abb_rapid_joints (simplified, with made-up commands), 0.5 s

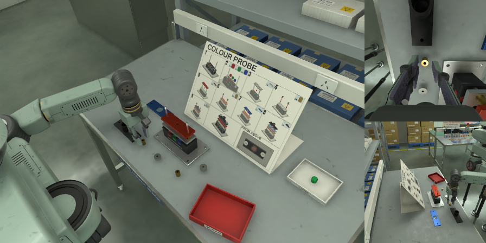R joints -98 100 83 118 78 92 70, 560 257 45, 0 0 -100, 100 -2 0, 28. Torso joints 588. Base. Camera 267 -413 820, 41 56 -72, 73 -67 -11
MoveAbsJ [-97.8,99.7,82.6,118.3,78.1,91.8,69.8], v10, fine, tool0;
g_MoveTo 28.2;
Set_torso [588.1];
Set_base [0.0,0.0,0.0];

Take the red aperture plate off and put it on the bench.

MoveAbsJ [-92.9,108.0,72.1,110.3,66.6,99.7,68.8], v300, fine, tool0;
g_MoveTo 55.6;
Set_base [-0.2,0.0,0.0];
